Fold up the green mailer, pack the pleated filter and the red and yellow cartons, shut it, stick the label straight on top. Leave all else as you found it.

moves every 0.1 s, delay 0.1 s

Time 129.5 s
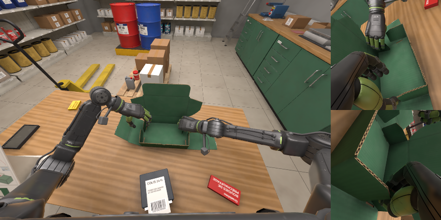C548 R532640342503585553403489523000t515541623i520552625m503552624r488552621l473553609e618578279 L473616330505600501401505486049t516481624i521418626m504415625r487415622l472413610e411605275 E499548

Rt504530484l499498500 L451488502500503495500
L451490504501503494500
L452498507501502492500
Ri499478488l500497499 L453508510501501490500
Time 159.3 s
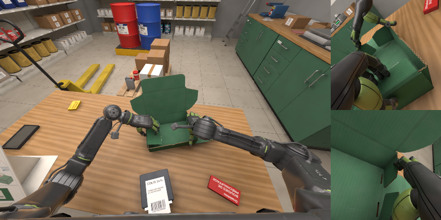C548 R537632331500600504507496600096t515464606i519630607m504629609r488631604l469625583e607594280 L485632328521598502403522491044t515483625i521425626m504423625r487429621l473427610e418615265 E499548

Ri500501499
hold
Rm501501499
hold
R501502500499502500500
R503506501498505500500m500501499
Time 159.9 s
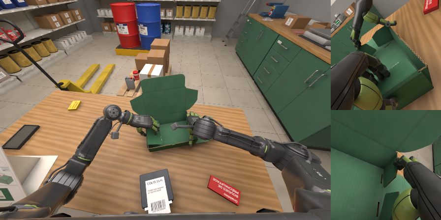C548 R537632331500600503508497600096t515463606i520630606m505630608r488631604l469625583e607594280 L485632328521598502403522491044t515483625i521425626m504423625r487429621l473427610e418615265 E499548

R505507501498507500500
R505506501499507500500i500501500
R503504500498508500500i499500500
R501503499498508500500i499500500
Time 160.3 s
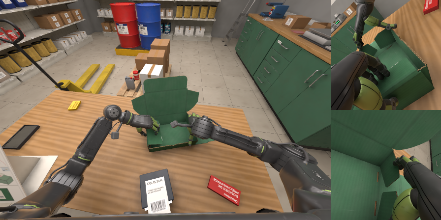C548 R538634332499600501516499599096t515463606i522630607m504631607r488631604l469625583e606595279 L485632328521598502403522491043t515482625i521424626m504423625r487429621l473427610e418615265 E499548

R498503498498508500500m501498502
R497503497498508500500
R498502497498505500500i497500500m502497503
Rm502496503
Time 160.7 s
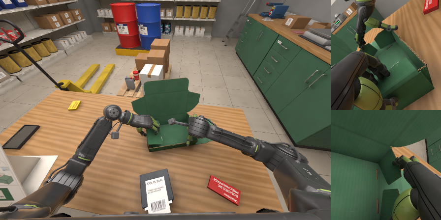C548 R538635332499600499528502596096t514463606i523630607m503633606r488631604l469625583e602598281 L485632328521598502403522491044t515482625i521424626m504423625r487429621l473427610e418615265 E499548

Rt502500501i496501499m502495503
hold
Ri495502498m503495502
Rt502501500m503495502
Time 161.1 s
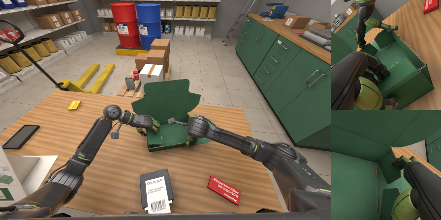C548 R538636331499600498529502596096t514463606i523628608m503632607r488631604l469625583e602598281 L485632328521598502403522491044t515482625i521424626m504423625r487429621l473427610e418615265 E499548

Rt501501500m503494502
R499501500499503500500t502501500
R498501501500505500500i494504498m504495503
R497501501500507500500t503501501i494504497m504495503e493501505
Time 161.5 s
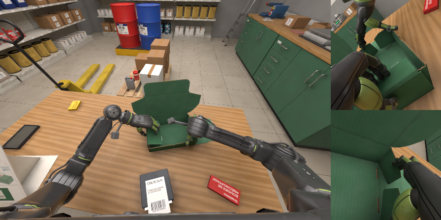C548 R537635332499600498531502595096t514463606i523628608m503631607r488631604l469625583e601598281 L485632328521598502403522491043t515482625i521425626m504423625r487429621l473427610e418615265 E499548

R497502501499507500500i494505496
R497502501499507500500m504493503
R496502501500507500500t503501501i493506495
R498502500500506500500t503501501
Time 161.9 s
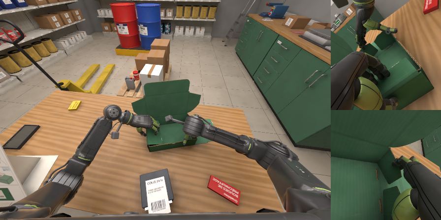C548 R536636332499600498538502592096t514464606i523628609m503632607r488631604l469625583e598599283 L485632328521598502403522491043t515483625i521425626m504423625r487429621l473427610e418615265 E499548

R500502500499503500500m505492504
Rt503501501i492507494
Rt503501501
R501502499i492508494m506491504
Ri491508493
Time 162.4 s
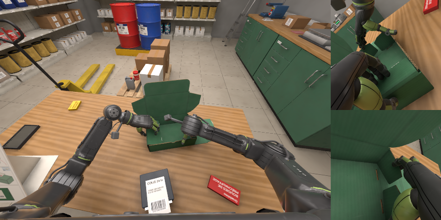C548 R535636333498600498542502591096t515464606i522627608m503632607r488631604l469625583e596600284 L485632328521598502403522491043t515483625i521425626m504423625r487429621l473427610e418615265 E499548

Ri491509493m506490504 L501500499500499500500t501497500m500501500
Ri491509492 L503503499500492501500t501492499i500504499m500502500r500501500
Rm507489504 L505507499499486504500
Ri491510491 L505509499498489508500t501492499i500505499m500503500l500502499
Rt501500500 L504509499498496512500i500504499r500502499
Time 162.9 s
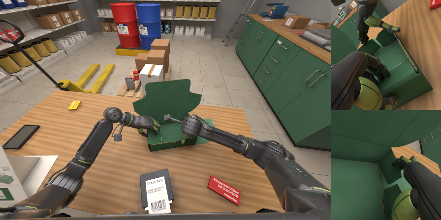C548 R535636333499600499542502591096t516464607i522628608m503631607r488631604l469625584e597600284 L485634328519598504404519480038t515479624i521427625m504424625r487429622l473427610e419617263 E499548

Ri490510492 L502509500498499513500i500504500m500503500r501503499l500502500
Ri490510491m507490504 L501510500497500512500t500497500l500502500
Rt499500500m507490505 L500510499497499509500t500497499i500502500m500502499
Rm507489505 L499510499499499506500t500496499i500503499m500502499r500499501l500503500
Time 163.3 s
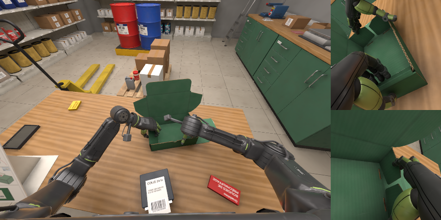C548 R535636333499600499542502591096t517464606i522629608m503631607r488631604l469625584e596600284 L486638328503600501403503476030t515475624i521431625m504427625r488431621l473430609e421615267 E499548

Ri490510490 L497510499500499503500i500503500m500502500
L496509499499498502500
Ri489510490 L495508499t500498500i500502500r500501500
Rm507488506 L495507500500499500500t500496500i500504500m500502500l500501500
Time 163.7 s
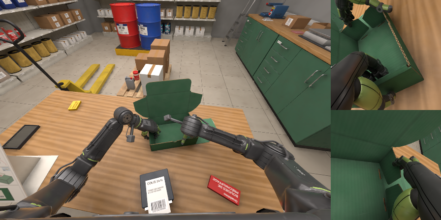C548 R535636333499600499542502591096t516464606i522629608m503631607r488631604l469625584e596600284 L484643328495600499404495474024t516471623i521433625m504430625r488430622l473433609e421615267 E499548

Rt499500500i489511490 L492504506501503497500t500495499i500505499m500503499
L490502513502507495500t500494499i500506499m500503499l500501500
Ri489511489m508488506 L492501511501506496500t500494499i500507499m500504500r500501500
Ri488511489 Lt500495499i500507499m500503500r500502500
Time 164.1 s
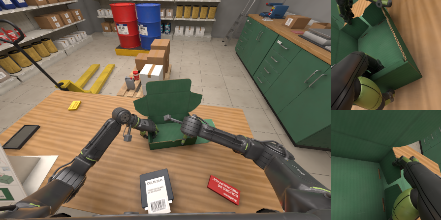C548 R535636333499600499542502591096t515464606i522629608m503631607r488631604l469625584e596600284 L482644330498600500403498477019t516467622i521434625m504431625r488430622l473433609e419615268 E499548

L498500500t501494498i499507498m500504499
Rm508487506 Lt500493498i499509498m500504499r500502500
Ri488511488 Lt501492498m500504499l500501500
Lt501492498i500509498m500504499r500502499
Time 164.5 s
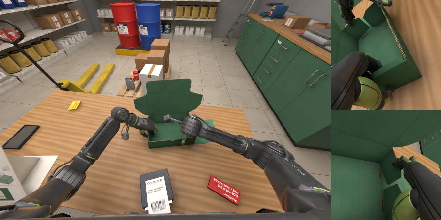C548 R535636333499600499542502591096t515464606i522629608m503631608r488631604l469625584e596600284 L481645332500600500402500481013t516463622i521436625m504434625r488432622l473433609e419614268 E499548

Ri488512488 Lt501490497i500510497m500505499r500502499l500502500
Ri487512488 Lt501489496i500511497
Lt501488495i499512496m500506498
Lt501487495l500502500
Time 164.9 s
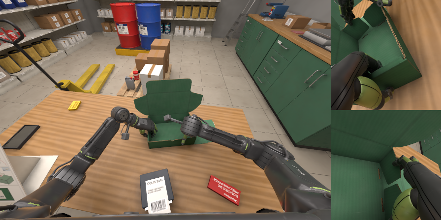C548 R535636332499600498542502591096t515464606i522629607m503631608r488631604l469625584e596600284 L481645332500600500402500481010t516462622i521438625m504435625r488433621l473434609e419614268 E499548

Ri487512488 Lt501486495i499512496m500506498
Rm509486506 Lt502485494i500513496
R502500499499500500500 Lt502484494m500506498r500502500l500503499
R503499497498495501500i486513488 Lt502483493i500514495m500507498
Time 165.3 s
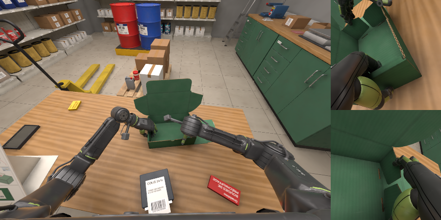C548 R535636332499600498542502591096t515464606i522629607m503631608r488631604l469625584e596600284 L481645331500600500402500481008t516461622i520438625m504436625r488434621l473435609e419614268 E499548

R505498494497489501500 Lt502482493i499515495
R507497493496484501500 Lt502481492m500507498r500502500l500502500
R508496493496483501500i487511487 Lt502479491i499516494m501508497r500503499
R508496494496483501500 Lt502478490
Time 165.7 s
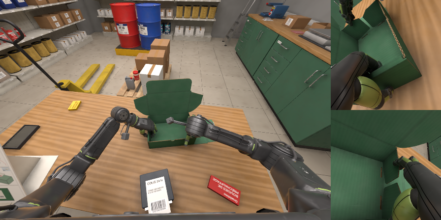C548 R536635330499600495526505596096t515464606i521631607m505630608r488631604l470625584e602597282 L481645331500600500402500481007t516461622i521439625m504437625r488435621l473435609e419614268 E499548

R507496494496483501500 Lt503477489i499517493m501509496l500503500
R506493493498487501500i488506492m506491504
R505489492501491500500i490503495m505494503 Lt503475488i499518493m500509496
R506485489502492500500i491501497m505497501 Lt503474487i499518493l500504499
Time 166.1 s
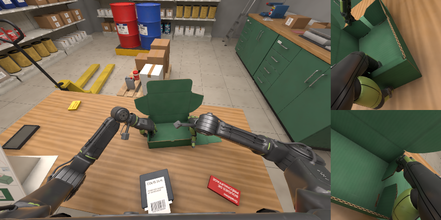C548 R539634327499599490502510599096t515464606i518637601m506623612r488631604l470625584e609593278 L481645331500600500402500481005t516460622i521440625m505438625r488436621l473435610e419614268 E499548

R505483487502491500500i498494505m501506497
R503485489503491501500i502492508m498509496 Lt503473486i498520492m500510496r500502500l500504499
R500488491504491501500i503491508m498509496 Lt503472485i498520491
R499490492504490501500i503493506m499507497
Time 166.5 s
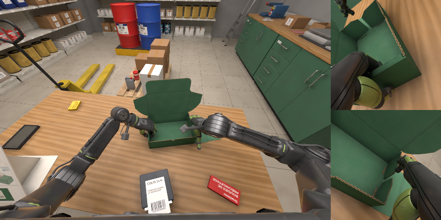C548 R541627323500600494489506599096t515464606i517636601m505624612r488631604l470625584e615589275 L481645331500600500402500481003t516459622i523441625m504439624r488437621l473437609e419614268 E499548

R499492493503491500500i503497502e510490496 Lt502472485i496520491r500503499
R500495495502495500500
Rm500500499
hold
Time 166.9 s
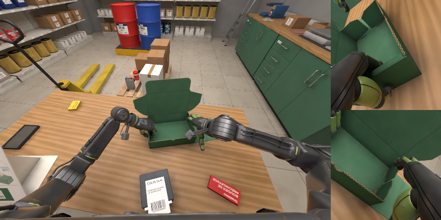C548 R541624321501600499477501597096t515464606i521630607m504630609r488631604l470625584e619585273 L481645331500600500402500481003t517459622i525442625m504440625r488438621l473438609e419614268 E499548

hold
Ri500499501
Rt500505505i500494506m500497503r500498501l500500499
Rt502512511i500483514m500492509r500493507l500497503
Rt501519514i500481514m500482514r499489510l500493508 Li495521491m500509496r500502500l501502500
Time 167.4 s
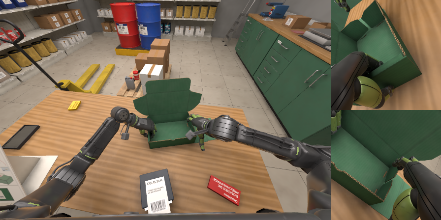C548 R541624321500600499478501597096t515466609i521626611m504629610r488630605l470624585e619585273 L481645331500600500402500481003t517459622i525442625m504440625r488438621l473438609e419614268 E499548

Rt501519511i500483510m500480513r500480514l501487512
Rt501513507i500490505r500484510l501486512
Rm500492504r500489506
Rt499502501r500495503l501494504 Lt501471485i494521490r501503499
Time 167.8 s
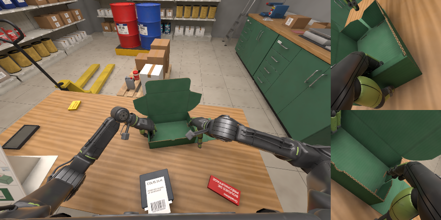C548 R541624321500600499478501597096t517487623i521607624m504608624r488611620l471609599e619585273 L481645331500600500402500480003t518459622i526442625m504440624r488438621l474438609e419614268 E499548

Rl501497502
Lt500477489i496518492m501507497r500502500
Lt501482492i501515494m501506497r500501500
R493494498500497500500t500512502i500488501m500488500r500488500l500491505 Lt501485494i501513495m501505498
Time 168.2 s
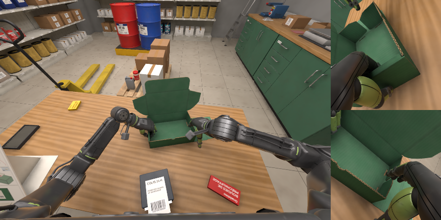C548 R541624321500600499478501597096t515487623i521605625m504606625r488607622l472605602e619585273 L481645331500600500402500481003t515459622i520441625m504440625r488439621l473439609e419614268 E499548

R483484495500492500500 Lt500487495i500512495l500501500
R472482492501487500500t500513501i500489500m500488500r500489500l500491504 Lt500488496i499511496m500504499
R465489490501483500500t499503500i500502500m500501500r500495500 Lt500489496i500510496
R462495489500482500500t500508500i500498500m500499500r500496500l500497501 Lm500503498
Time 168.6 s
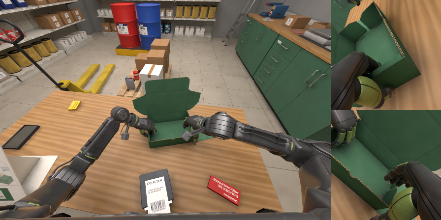C548 R534619319500600499467501594079t516499625i521592626m504594625r488595622l472596607e615585277 L481645332500600500402500481004t515460622i520441625m504440625r488439621l473439609e419614268 E499548

R461497490500482500500t500499500i500499500 Lt500490496
R462497491501482501500t500505500i500495500m500496500 Lr499500500
R461497491501481501500t500499500i500499500 Li500509497m500503499
R461497492501482500500t500504500m500499500 Lt500491497
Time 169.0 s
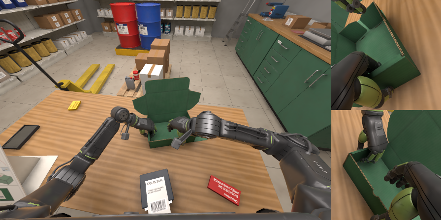C548 R516618315500600500440500580072t515504625i521591626m504593625r488592622l472593608e605588286 L481645331500600500402500481005t515460622i521441625m504440624r488439621l473439609e419614268 E499548

R460497492500482500500t500498500i500502500e472500520
R460503492500485501500t500504500i500499500m500499500e471502517
R459513493500490501500t500509500i500495500m500497500
R467520495500495501500t500514500i500492500m500495500
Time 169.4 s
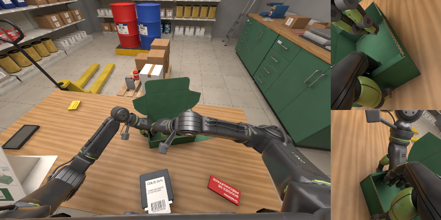C548 R500618312500600500423500564072t515504625i521591626m504592625r488592622l472593608e593589294 L481645331500600500402500481005t515460622i521441625m504440625r487438621l473439609e419614268 E499548

R483521497t500495500i500501500m499500500
R496519498501500500500 Lr501501500l499500500
R501514498t500489499m500502500l500503499
R503510500l500503499 Li499509497l499501500
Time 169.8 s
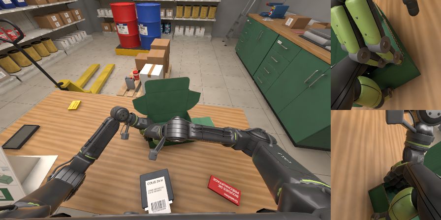C548 R491627311500600501420500560067t515507625i521589626m504590625r488592622l473591608e586594294 L481644332500600500402500480005t515461623i521441625m504440625r487438621l473439609e420614268 E499548

R505513500m500502501
R506515500l499502499
R508517500
R509518500l498503499
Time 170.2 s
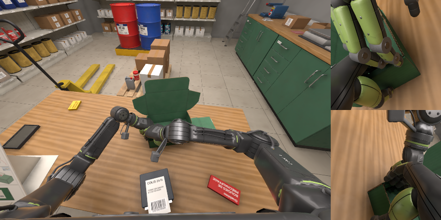C548 R491628312497600504420495560072t515503624i521590626m504590623r488592622l473592608e587596293 L481645332500600500402500480005t515460623i520441625m504440625r488439621l472439610e419614268 E499548

R508517500m499500503l498504499
Rm499499504l498504499
Rl498502499
Rm498499505l498500500
hold
Rm498499505l497503499
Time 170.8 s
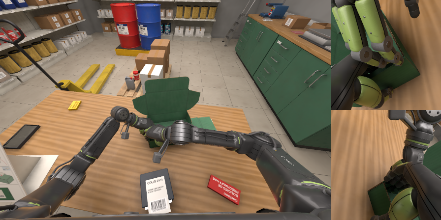C548 R492629312495600505420493559073t515503624i521590626m505591623r488592622l473592608e589596292 L481645332500600499402500480005t515460622i520441625m504439625r488438622l472439610e420614269 E499548

R507504501495501495500m498500505l498501499 Lt501495498i500505498m500502499
R509485502m498501505 Lt501500500i500499500m500500501r500499500l501500500
R518474508496499496500m498500504l499497501 Lt500502500i500498500m500498500r500498500l500498500
R530474514498494500500m500499499l500502500 Lt500504500i500496500m500495500r500495500l500497500
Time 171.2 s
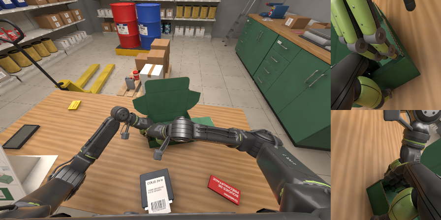C548 R494626312498600502420497560073t515503624i521590626m503592628r488592622l471593607e589594293 L481644332500600500402500480006t515461623i520441625m504439625r488438622l472439610e420614268 E499548

R541484518500490501500m501500498 Lt499512501i500488500m500490500r500490500l500489500
R545490519501489502500m501500497l501500500 Lt500517501i500485499m500487500r500489500l500489500
R546492521501489502500m501500498l501498501 L501488499t500514501i500490500m500492500l500490500
R545494522501489502500 L500470499l500494499
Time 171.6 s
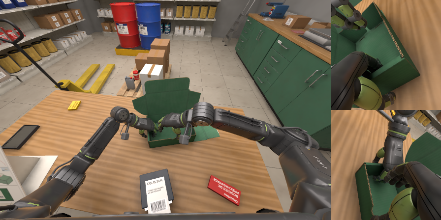C548 R512618321496600502412495547073t515503624i521590626m504591626r488592622l472593608e604585289 L481644331500600500402500480032t515475624i520427625m504427625r488427622l473428610e419614268 E499548

R544494522501489502500 L499457499
R545494521500489502500 L499453499
R545495521500489502500 L509462503500498500500t500512501i501490500m500489500r500489500l500489500
R544498520501489502500 L527480510500493500500t500524501i501478500m500477500r500483501l500479497
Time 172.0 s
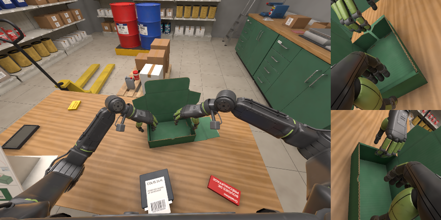C548 R531616331492600502406492532073t515503624i521590626m504591625r488592622l472593608e618577280 L481626332500600501402500480039t515480624i520425626m504426625r488425622l473423609e418610273 E499548

R545502519501490502500 L539496515499490500500t501528500i500471499m500474501r500470500l499475493e533501517
R547505518500491501500 L542504516500490500500t501522498m500478500e536503513
R546509516500492500500 L533516511501492500500
R544512514500493500500 L520531505501495500500t500504499
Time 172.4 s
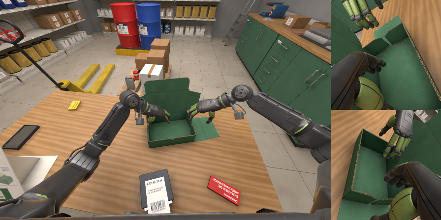C548 R551617339489599502402489518073t515503624i521590626m504591625r488592622l472592608e622575275 L497625338500600500405500467096t515510624i521395625m504396626r488395622l472397603e429610280 E499548

R543513513500494499500 L508542501
R543512514501493499500e497499505 L502545500
R544512515501493499500 L500540499
R544512515500494499500 L499526499
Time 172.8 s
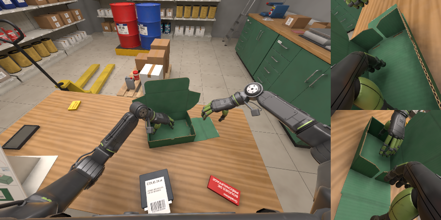C548 R571623346489599501401489508073t515503624i521590626m504591625r488592622l472592608e622575275 L501644339500600500407500465096t515512623i521396625m504394626r488393622l472396602e434614276 E499548

R534510511500495499500 L499513499500500500500
R516504504 L498506498
hold
R499499500 L498505498
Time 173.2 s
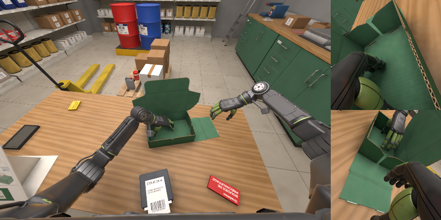C548 R583627349489599501401489503073t515503624i521590626m504591625r488592622l472592608e619576279 L501648339501600501407502464096t515512623i521396625m504394625r488393622l472396602e434616274 E499548

R499499500500500500500
hold
hold
Le496497504
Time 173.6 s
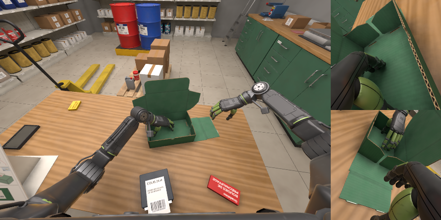C548 R583627350489599501401489503073t515503624i521590626m504591625r488592622l472592608e619576279 L501648339502600501407502464096t515512623i521396625m504394625r488393622l472396602e434616274 E499548

Le486490511
L499505498m500499501e480483516
Le479480517
Lm500498501e481478517
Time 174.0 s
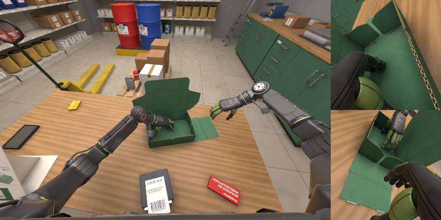C548 R583627350489599501401489503073t515503624i521590626m504591625r488592622l472592608e619576279 L502647340502600502407502464096t515513623i521396625m504395625r488393622l472396602e428612277 E499548

Le483477517
Le486476517
Lm500497501e488476517
Le490475517
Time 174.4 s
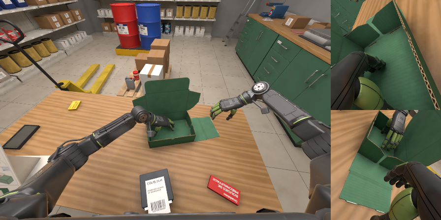C548 R583627350489599501401489503073t515503624i521590626m504591625r488592622l472592608e619576279 L502648340502600502407502464096t515513623i521396625m504395625r488393622l472396602e420603284 E499548

Le493478515
Lt500499500m500496500
hold
hold
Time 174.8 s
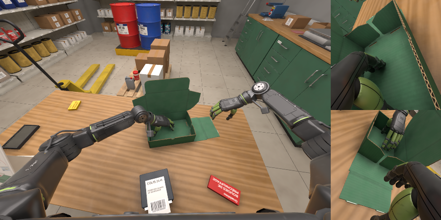C548 R583627350489599501401489503073t515503624i521590626m504591625r488592622l472592608e619576279 L502647340502600502407503464096t515512623i521396625m504395626r488393622l472396602e416594289 E499548

Lm499496500
hold
hold
Lm499496500
Lt500499500
hold
Lt500498500
Lm499495500
hold
Lt500498500
Lt500497501
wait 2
Ri500501500 Lt501498500
Rt500497500i499505500m500488497r500494499l500499500 Lt501498500
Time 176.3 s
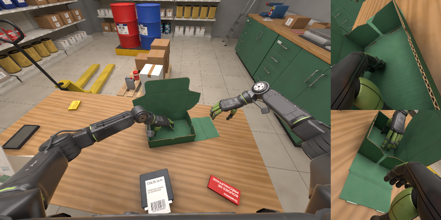C548 R583627350489599501401489503073t515503624i521590626m504591625r488592622l472592608e619576279 L501647340502600502407503464096t515509623i521396625m504394625r488393622l472396602e416594289 E499548

Rt500492500i497508500m500465483r500472492l502484503
Rt500491500i495513498m501458464r501452469l505458493 Lt501498501
Rt500490499i496507499m502470458r502458453l507448468
Rt500492499i498506498m502486472r502479455l504466453 Lm500495500
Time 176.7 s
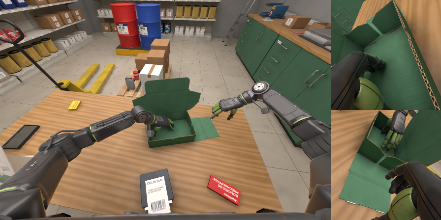C548 R583627350489599501401489503069t515497624i519597626m504565615r488572617l473582610e619576279 L501647340502600502407502464096t515509623i521396625m504394625r488393622l472396602e416594289 E499548

Rm501496488r501496475l501490461
Rm500498493l499502483 Lt501499500
Rr500500498l501500496 Lm499495500
Rr500500499l501500498
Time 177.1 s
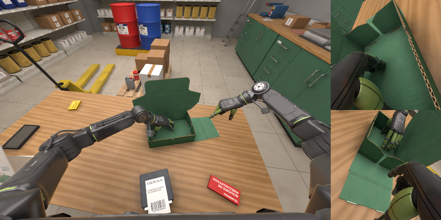C548 R583627350489599501401489503071t515488623i516605624m506543578r490540567l478539562e619576279 L501647340502600501407502464096t516509623i521396625m504393625r488393622l472396602e416594289 E499548

Rm500500499 L499507497t500499500m499496500
L499510498
Rl500500499 L499511498
L499512497
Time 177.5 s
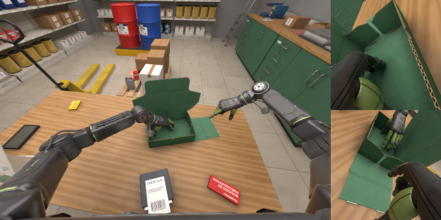C548 R583627350489599501401489503071t515488623i516605623m506543575r490540566l479539561e619576279 L502647340502600502407502464096t516509623i521396625m504393625r488393622l472396602e416594289 E499548

L500513497
L501513498m499496500
L502513498t500497501
L502513497
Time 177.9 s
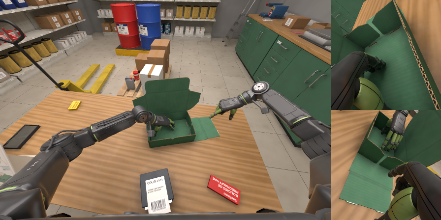C548 R583627350490599501401489503071t515488623i516605623m506543575r490540566l479539560e619576280 L502647340502600502407503464096t516511622i521396625m504395625r488393622l472396602e417594290 E499548

L502513497
Lt500495501
Lt500495501m500491500
hold
Lm500490501
R500501501t500512501i499488502
